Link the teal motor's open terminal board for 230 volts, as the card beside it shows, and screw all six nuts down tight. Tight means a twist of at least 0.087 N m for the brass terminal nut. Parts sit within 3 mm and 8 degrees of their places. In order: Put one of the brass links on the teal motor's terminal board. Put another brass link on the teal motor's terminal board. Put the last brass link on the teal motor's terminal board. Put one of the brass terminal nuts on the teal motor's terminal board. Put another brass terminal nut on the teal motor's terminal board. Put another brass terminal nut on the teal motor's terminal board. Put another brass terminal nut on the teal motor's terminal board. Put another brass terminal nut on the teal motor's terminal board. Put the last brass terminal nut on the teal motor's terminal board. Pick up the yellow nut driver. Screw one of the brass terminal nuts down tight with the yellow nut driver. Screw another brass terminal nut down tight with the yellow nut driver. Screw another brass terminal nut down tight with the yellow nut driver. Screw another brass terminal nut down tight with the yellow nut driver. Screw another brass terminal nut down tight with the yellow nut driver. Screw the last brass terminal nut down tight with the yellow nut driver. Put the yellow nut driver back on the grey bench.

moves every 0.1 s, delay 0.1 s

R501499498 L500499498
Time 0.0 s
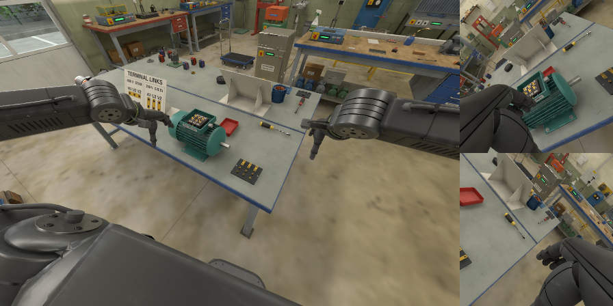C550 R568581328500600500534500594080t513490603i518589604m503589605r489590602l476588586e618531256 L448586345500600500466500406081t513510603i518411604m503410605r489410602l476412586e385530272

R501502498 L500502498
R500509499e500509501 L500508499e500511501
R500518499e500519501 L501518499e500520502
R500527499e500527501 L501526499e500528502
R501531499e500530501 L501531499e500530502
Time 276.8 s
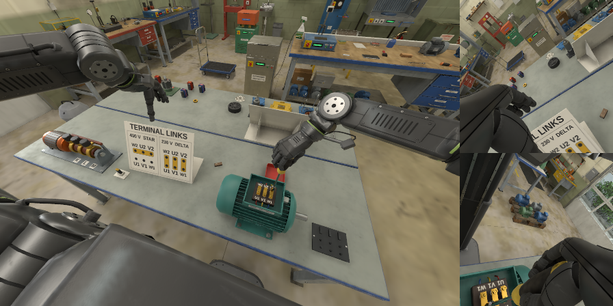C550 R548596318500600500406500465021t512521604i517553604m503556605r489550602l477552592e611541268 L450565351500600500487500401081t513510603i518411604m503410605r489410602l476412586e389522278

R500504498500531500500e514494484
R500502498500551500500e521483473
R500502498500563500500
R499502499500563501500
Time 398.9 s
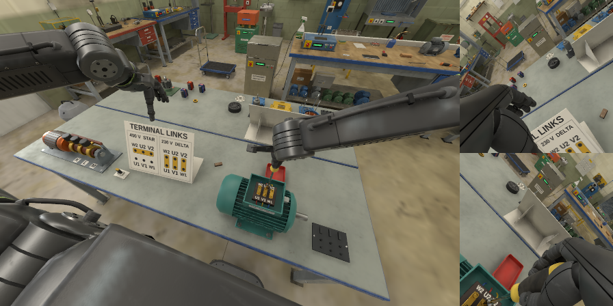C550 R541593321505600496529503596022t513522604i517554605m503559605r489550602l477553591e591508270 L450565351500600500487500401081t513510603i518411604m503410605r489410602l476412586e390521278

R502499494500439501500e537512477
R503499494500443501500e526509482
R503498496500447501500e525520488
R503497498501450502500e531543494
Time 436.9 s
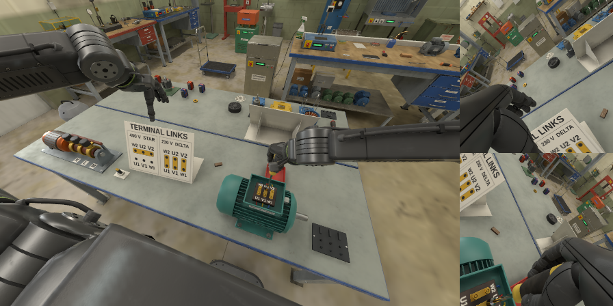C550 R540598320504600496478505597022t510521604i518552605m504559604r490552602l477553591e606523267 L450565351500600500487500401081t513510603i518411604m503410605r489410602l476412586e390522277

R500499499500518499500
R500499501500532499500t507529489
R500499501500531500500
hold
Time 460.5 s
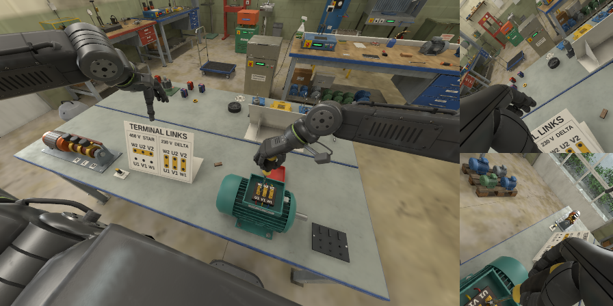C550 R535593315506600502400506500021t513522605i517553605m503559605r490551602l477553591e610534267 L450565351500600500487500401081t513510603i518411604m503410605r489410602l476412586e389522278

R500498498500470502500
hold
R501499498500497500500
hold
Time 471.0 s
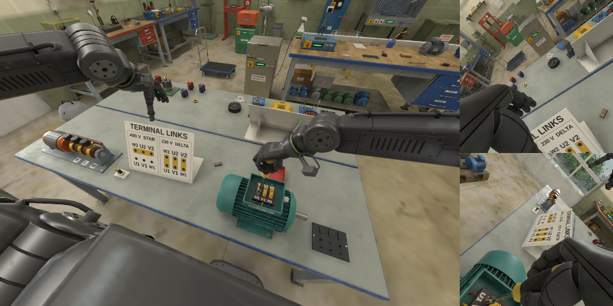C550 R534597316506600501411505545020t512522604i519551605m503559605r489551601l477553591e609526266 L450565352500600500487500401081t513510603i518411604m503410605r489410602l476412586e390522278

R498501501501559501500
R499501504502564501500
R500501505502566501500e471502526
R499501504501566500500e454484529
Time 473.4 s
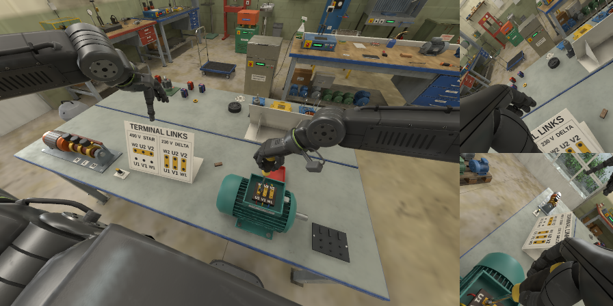C550 R534593316506600502404505526020t514522604i519552605m503559605r490550602l477553591e610530266 L450565351500600500487500401081t513510603i518411604m503410605r489410602l476412586e390521278

R501498498499452502500e484524520
R500498498500472501500
hold
hold
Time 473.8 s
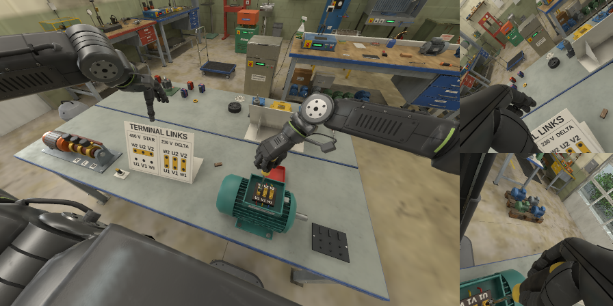C550 R535593315502600504406503467020t514522604i518552605m503559605r490550601l477553591e607540271 L450565351500600500487500401081t513510603i518411604m503410605r489410602l476412586e390522277

hold
hold
hold
R500507498
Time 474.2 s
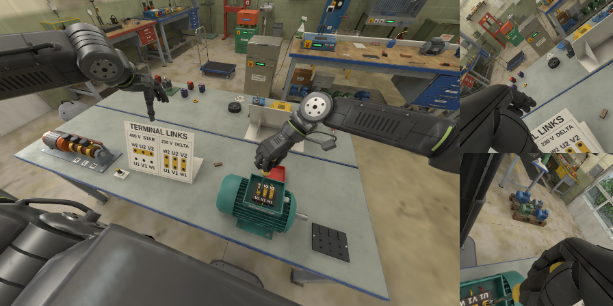C550 R535593315502600504406503465020t514522604i518552605m503559605r490550601l477553591e606540272 L450565351500600500487500401081t513510603i518411604m503410605r489410602l476412586e390521278

R500514497t499526490r500497499
R500515497
R501511498500504500500
R499505498500525500500e510493490
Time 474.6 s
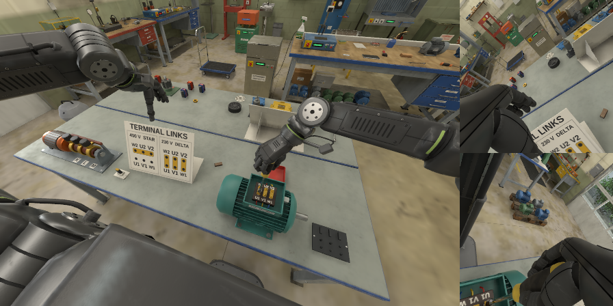C550 R535597315502600504406504465020t514522604i518552605m503559605r489550601l477553591e607542272 L450565351500600500487500401081t513510603i518411604m503410605r489410602l476412586e390522278

R498503498501547500500e515477482
R497502498501560500500
R497502498501561501500
R497502499500557502500
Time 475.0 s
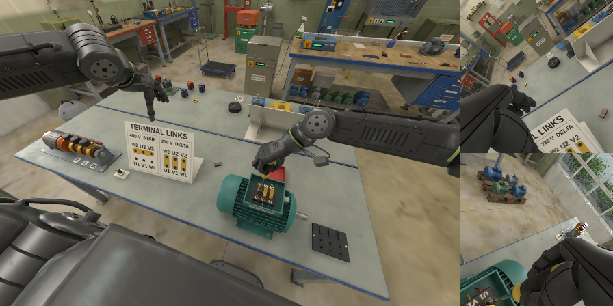C550 R534597315505600503400505507020t513522604i518552604m503559604r489550601l477553591e610536268 L450565351500600500487500401081t513510603i518411604m503410605r489410602l476412586e390522278

R497502500500553502500e486458497
R497502500499550501500e492487503
R497502500500553501500
R499502502501562500500
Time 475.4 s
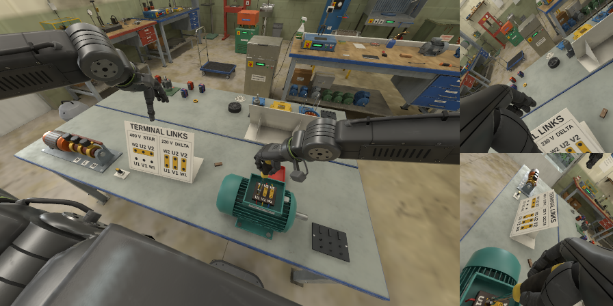C550 R533597316505600500420504560020t513522604i518552604m503559604r489550601l477553591e608522266 L450565352500600500487500401081t513510603i518411604m503410605r489410602l476412586e390521278

R500502504502569500500e474507526
R499501505502573500500e455492532
R498501505501574500500e433467530
R500502505501575499500e422459525
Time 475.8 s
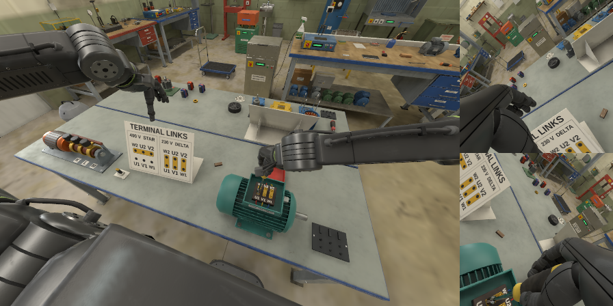C550 R532598317503600496490505599020t513522604i518552604m503559604r489550601l477553591e600524273 L450565352500600500487500401081t513510603i518411604m503410605r489410602l476412586e390521278

R502498503501564499500
R502492501502541499500
R502488498501508499500
R503489496501472499500
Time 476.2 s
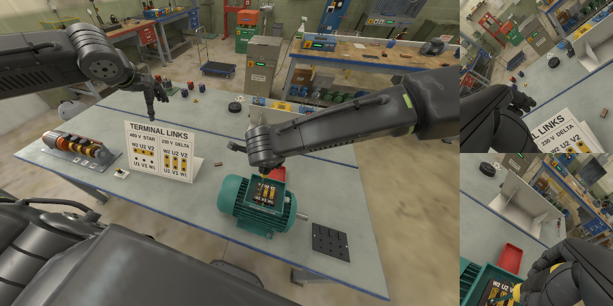C550 R533597318500600495561504580021t513522604i518552604m503559605r489550601l477553591e582514279 L450565351500600500487500401081t513510603i518411604m503410605r489410602l476412586e391521278

R502493494500445500500e538495480
R501496493500431500500e548499474
R500497492500427500500e549502471
R501498492500426500500e543503471
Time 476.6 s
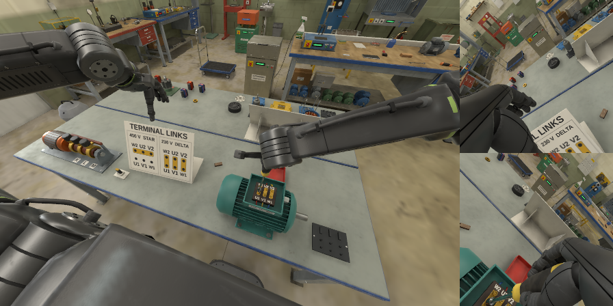C550 R532594317503600495518504598021t513522604i518552605m503559605r489551601l477553591e590512274 L450565351500600500487500401081t513510603i518411604m503410605r489410602l476412586e390521278

R502498493500429501500e530498475
R503497496501438501500e518496482
R503496498502446502500e522515490
R502496499502449502500e533549497
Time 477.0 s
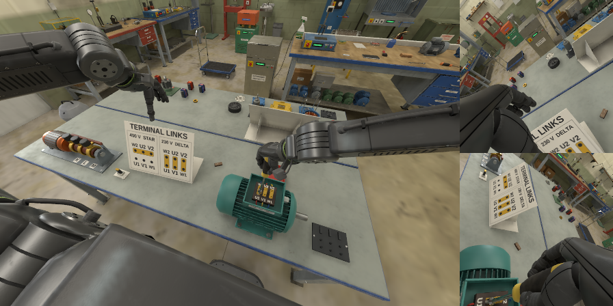C550 R533594315506600497439506579021t513522604i518552605m503559605r489551601l477553591e601512265 L450565351500600500487500401081t513510603i518411604m503410605r489410602l476412586e390522278

R504497498500445502500e533572504
R507498498499440501500
R508498498499433501500
R505498498499433502500e485537524
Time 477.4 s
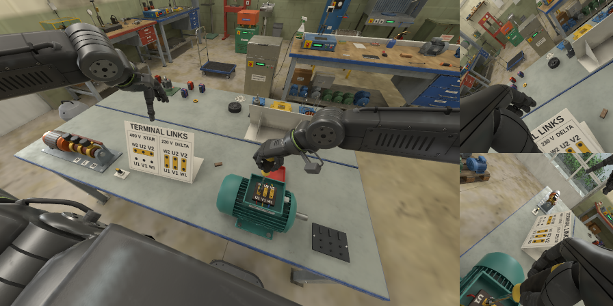C550 R534594315506600502404505528021t513522604i518552605m503559605r489551601l477553591e611530266 L450565351500600500487500401081t513510603i518411604m503410605r489410602l476412586e390521278

R502498498499450503500e483519520
hold
hold
R501498498500498500500
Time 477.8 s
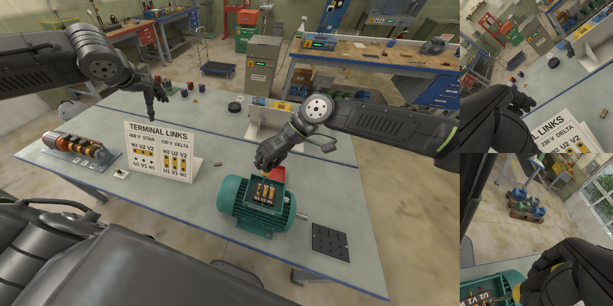C550 R535593315502600504406503467021t513522604i518552605m503559605r489551601l477553591e607539271 L450565351500600500487500401081t513510603i518411604m503410605r489410602l476412586e390522277

hold
hold
R501507498501500500500
R500514498503500500500
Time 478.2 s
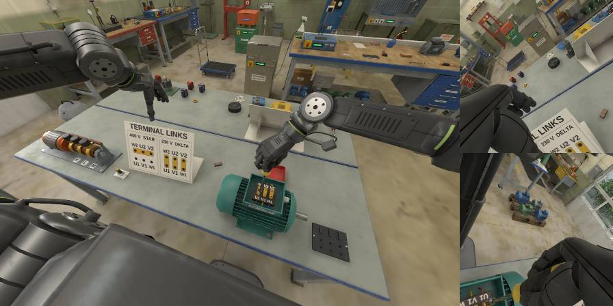C550 R535593315502600504406503465021t513522604i518552605m503559605r489551601l477553591e606539272 L450565351500600500487500401081t513510603i518411604m503410605r489410602l476412586e390521278

R501516498
R501511498502504500500t500527490i499489496r501495498
R500505497501524499500
R498502497500546499500e513478484
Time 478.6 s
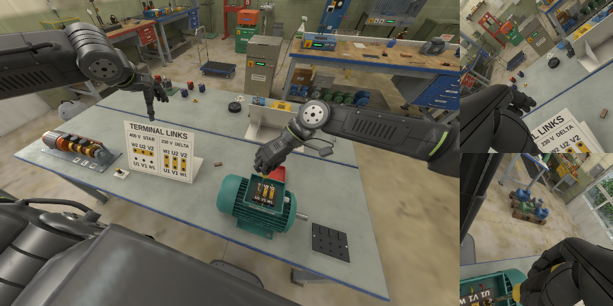C550 R535597315502600506406504466020t513522604i518552604m503559605r489551601l477553591e607541271 L450565351500600500487500401081t513510603i518411604m503410605r489410602l476412586e390521277

R496502498500559500500
R496501499500560501500e499452487
R496501499501556502500e487447493
R496502499500553501500e488465498
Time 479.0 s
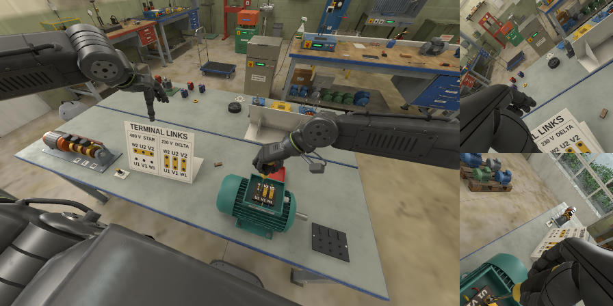C550 R534598315506600505401506515020t513522604i518552604m503559604r490550601l477553591e610531267 L450565351500600500487500401081t513510603i518411604m503410605r489410602l476412586e390522278

R496501500500551501500e494492503
R496499501501554501500
R497498503502561500500
R498498504502568500500e470501526
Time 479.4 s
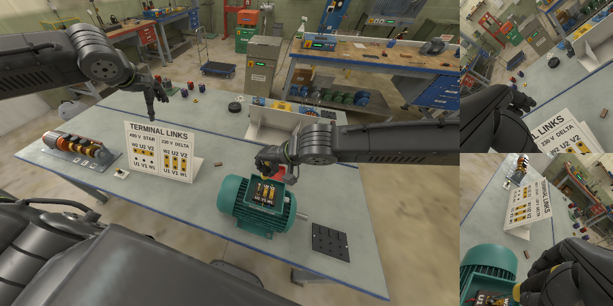C550 R533599315508600499435506576021t513522604i518552604m503559604r490550601l477553591e607524267 L450565351500600500487500401081t513510603i518411604m503410605r489410602l476412586e390521278

R498498505502572500500e453484530
R498498505502573500500e435467528
R500498505501573499500e421455522
R501494504501560498500e427456511
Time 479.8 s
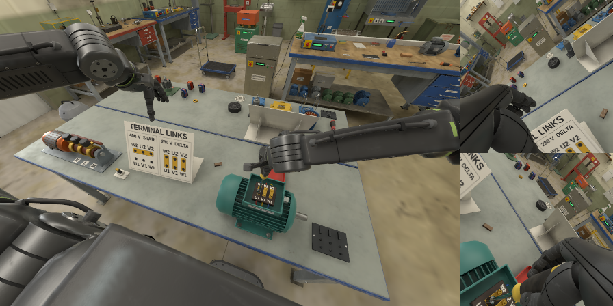C550 R532599317505600495500505600021t512522604i518552604m503559605r489551601l477553591e594521276 L450565351500600500487500401081t513510603i518411604m503410605r489410602l476412586e389521278

R502487502501538498500e451465500
R502484499501504499500t504528490i499490497r501495498e487479492
R502485496501470500500e522492487
R501492492500445500500e550510485
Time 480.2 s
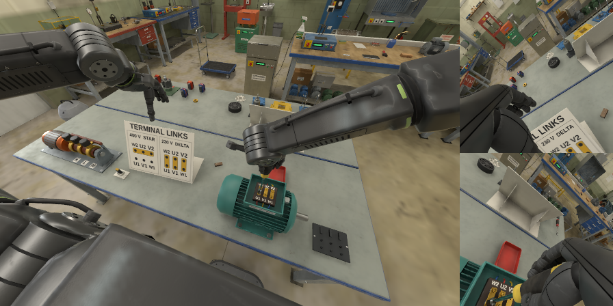C550 R533596318502600493557505582021t511522604i518551605m504559605r489552602l477553591e577509277 L450565351500600500487500401081t513510603i518411604m503410605r489410602l476412586e391521277

R501497491500432500500
R502499492500428500500
R502498493501427500500i499488495e544507473
R502498493501431501500e529498476
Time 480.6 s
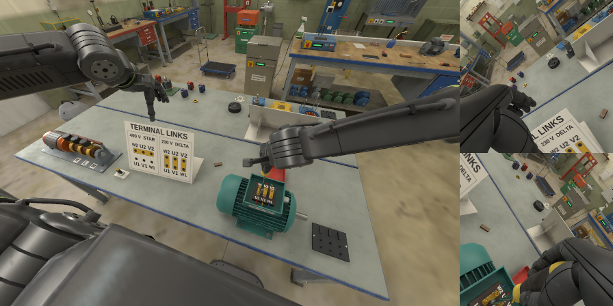C550 R532594317506600495490505599021t513522605i518552605m503560605r490551601l477553591e593512272 L450565351500600500487500401081t513510603i518411604m503410605r489410602l476412586e390521278

R503497494501439501500e517496482
R503497496501447502500e523519491
R503497498501448502500e535554498
R505498499500445501500
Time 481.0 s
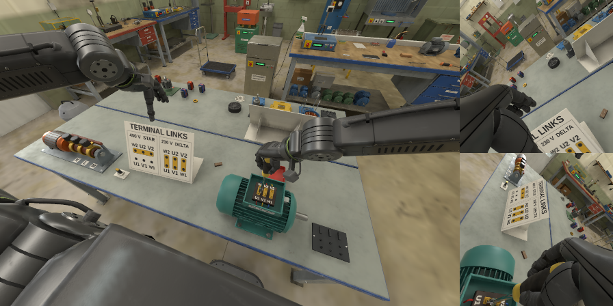C550 R533594315508600501425505566021t513522605i518552605m503559605r490551601l477553591e603512265 L450565351500600500487500401081t513510603i518411604m503410605r489410602l476412586e390522278

R508499498499439501500
R508499498499433501500
R505498497499436502500
R501498497499456502500
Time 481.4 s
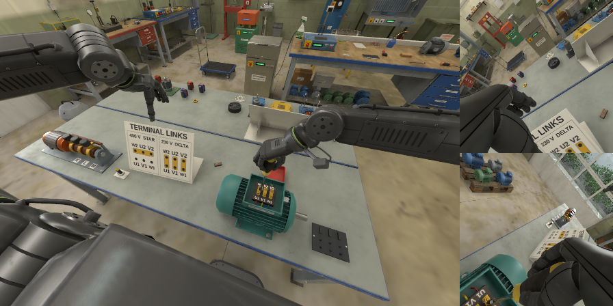C550 R534594315506600506400506504021t513522605i518552605m503559605r490551601l477553591e610534267 L450565351500600500487500401081t513510603i518411604m503410605r489410602l476412586e389522278

R499498497499478502500
hold
R501499498
hold
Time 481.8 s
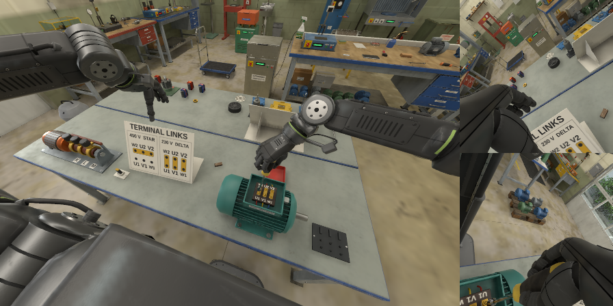C550 R535593315502600506406504466021t513522605i518552605m503559605r490551601l477553591e608541271 L450565351500600500487500401081t513510603i518411604m503410605r489410602l476412586e390522277

R504501498500500501500
R511505497500500505500
R517509496501500508500
R518511496501500509500e516515485
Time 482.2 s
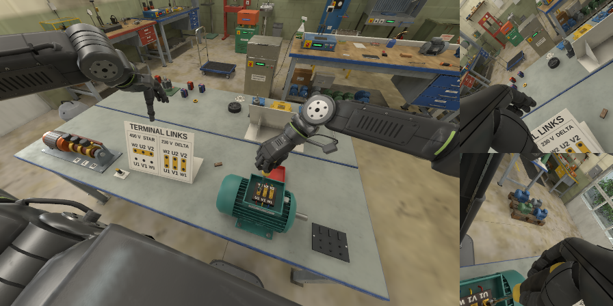C550 R535594315501600506406503465021t513522605i518552605m503559605r490551601l477553591e608542270 L450565351500600500487500401081t513510603i518411604m503410605r489410602l476412586e390522278

R515511496501500507500
R509509497
R503506498499506502500
R496503499497523501500
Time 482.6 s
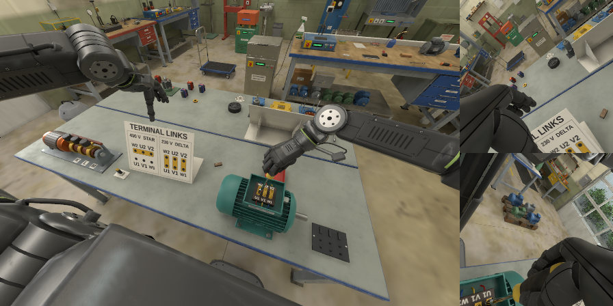C550 R541598314491599507406494465021t513522605i518552605m503559605r490551601l477553591e613546266 L450565351500600500487500401081t513510603i518411604m503410605r489410602l476412586e389522278

R493501498496535501500e511489486
R495501497497530501500e509489488
hold
R500501499
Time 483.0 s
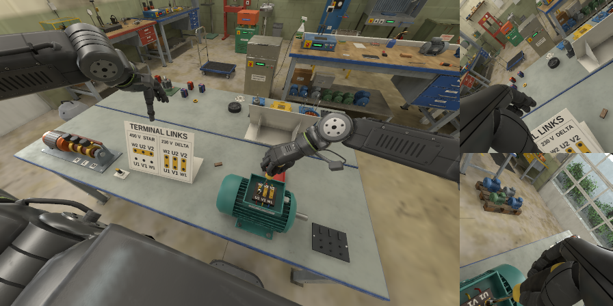C550 R539598314492600506400493495020t513522605i518552605m503559605r490551601l477553591e616543262 L450565351500600500487500401081t513510603i518411604m503410605r489410602l476412586e390521278

hold
hold
R498500499497520500500t500527489m500488495r501497499
R497500498496536500500
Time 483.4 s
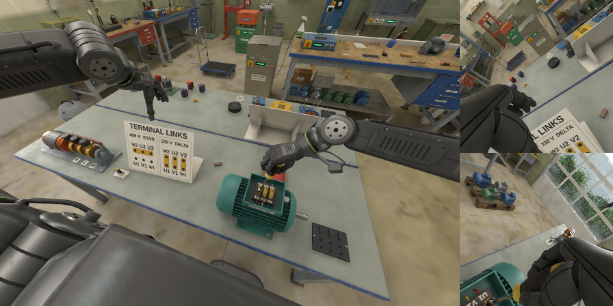C550 R539598314492599506400492499020t513522605i518552605m503559605r490551601l477553591e616543262 L450564351500600500487500401081t513510603i518411604m503410605r489410602l476412586e390521278

R497500498496534501500
Ri498490497m501488496
hold
R501500499500502500500t505528489i499491497
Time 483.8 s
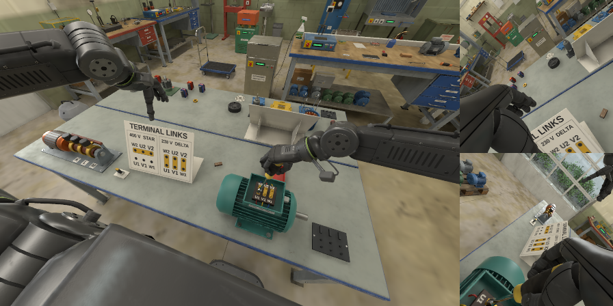C550 R538598314493600504406492532021t510522604i518551604m503559604r490552602l477553591e618537260 L450564351500600500487500401081t513510603i518411604m503410605r489410602l476412586e390521278

R501500499
hold
hold
R494500499499506496500t506528490e490484509
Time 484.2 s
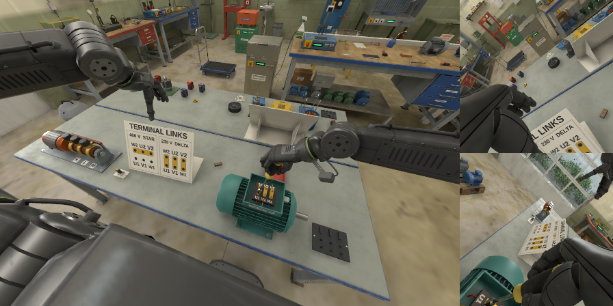C550 R538598314493600504406492533021t510522604i518551605m503560604r490553602l477553591e618536259 L450564351500600500487500401081t513510603i518411604m503410605r489410602l476412586e390521278

R488500501498512493500e482471515
R485500502498516491500e473460519
R486500502498517491500t507528489
R491500501499512494500
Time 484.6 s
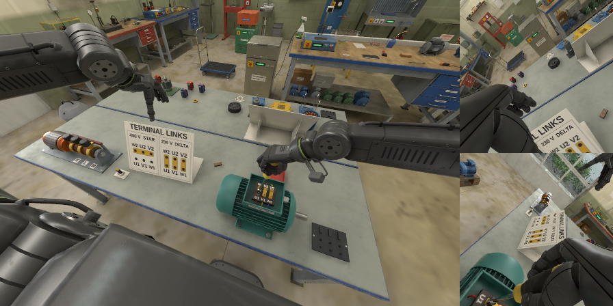C550 R535598315500600503410499543021t510522604i518551605m503559604r490553602l477553591e613529263 L450565352500600500487500401081t513510603i518411604m503410605r489410602l476412586e389522278

hold
hold
hold
R502500498500501500500t508528489
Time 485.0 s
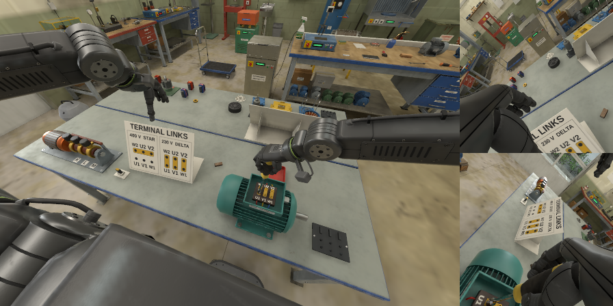C550 R534598315505600501414504552021t510522604i518551605m503559604r490553602l477553591e609523265 L450565351500600500487500401081t513510603i518411604m503410605r489410602l476412586e390521278

hold
hold
R499501500500515500500
R499501500500527500500t509528489
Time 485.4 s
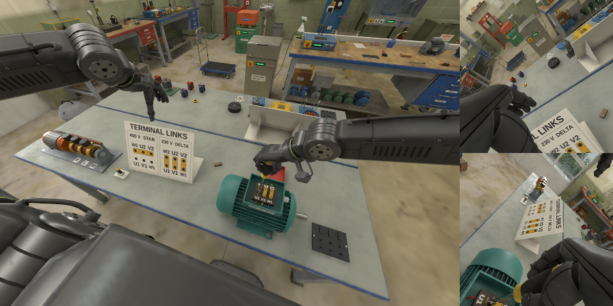C550 R533598315505600501415504552021t510522604i518551605m503559604r490553602l477553591e608523266 L450565351500600500487500401081t513510603i518411604m503410605r489410602l476412586e390522278

R499500500500526500500
hold
hold
hold
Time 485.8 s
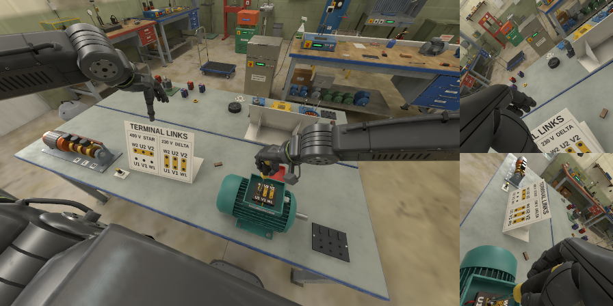C550 R533598315506600500430504571021t511522604i518551605m503559604r490553602l477553591e605519266 L450565352500600500487500401081t513510603i518411604m503410605r489410602l476412586e390522278

Rt510528489
R501500498500499500500
R501501497500490500500
R502500497500481500500t507528489i499490497m500486496l500499500
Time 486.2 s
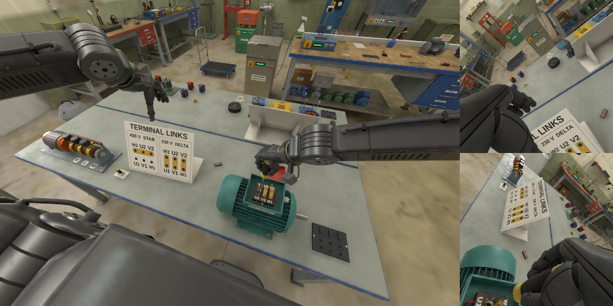C550 R533598315506600500430504571019t514523604i518550604m503559604r490553602l477553591e605519266 L450565351500600500487500401081t513510603i518411604m503410605r489410602l476412586e390521278

R503499498500476500500t498522492i499491497m500486496r500495498l500497500
R503499498500478501500
R502499498500485501500t494520492i499489496m501487495r500496499
Rt493520491i499490496
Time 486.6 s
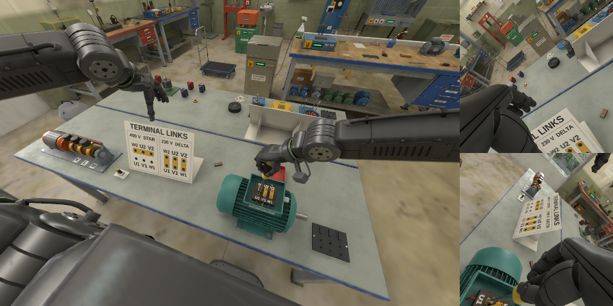C550 R533598315506600501417504556011t522529603i517549604m502556604r490549600l477551591e607521266 L450565351500600500487500401081t513510603i518411604m503410605r489410602l476412586e390521278

Rt492521491m502488495
Rt491521491r501496499
hold
hold
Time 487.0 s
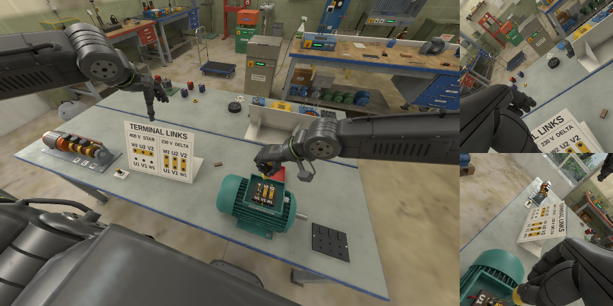C550 R533598315505600501412504547011t520528604i516548604m502556604r489549601l477550591e608523265 L450565351500600500487500401081t513510603i518411604m503410605r489410602l476412586e390522278

R499500500t491522490i500492497r501494498
R497500501
Rt489522490
R498500499
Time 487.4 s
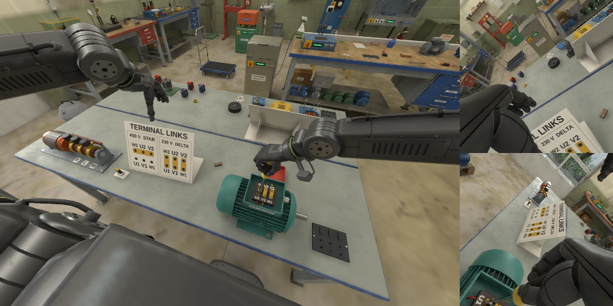C550 R533598315505600501412504547012t519527604i516548604m503556604r489549601l477550591e607523266 L450565351500600500487500401081t513510603i518411604m503410605r489410602l476412586e390521278

hold
Rt489523490r502493497
hold
Rt494518493i500495498m501491496r501495498
Rt496506498i500498499m500497499r500498499
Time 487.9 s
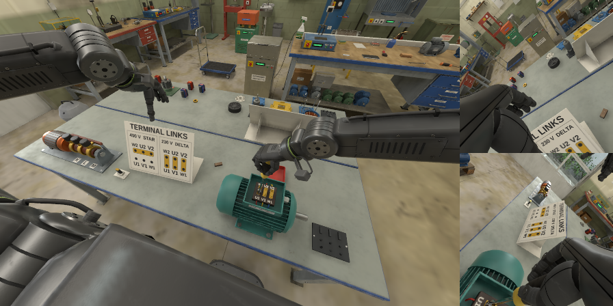C550 R532598316505600501412504547012t519527604i516547604m503556604r489549601l477550591e607523267 L450565351500600500487500401081t513510603i518411604m503410605r489410602l476412586e390522278

Rt500499500i500501500m500501500r499500500l500501500
Ri500501500m500501500r500501500l500502500
Rt499499500i500502500m500502500r500502500l500503500
Rt499498500i500502500m500502500r500503500l500503500
Rt498493500i500508500m500506500r500508500l500507500
